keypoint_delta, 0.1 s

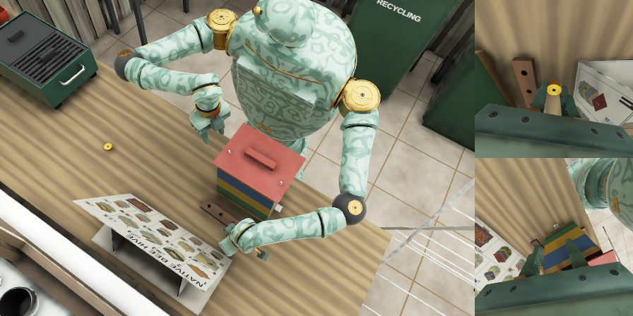R -11 945 575, 11 99 -7, 79 -4 61, 46. L 52 1135 299, -18 96 19, -74 0 -67, 25. Base. Camera 1175, 6 88 47, 100 -7 0

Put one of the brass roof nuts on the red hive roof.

R500500500 L500471500507499506495499495 B500500500
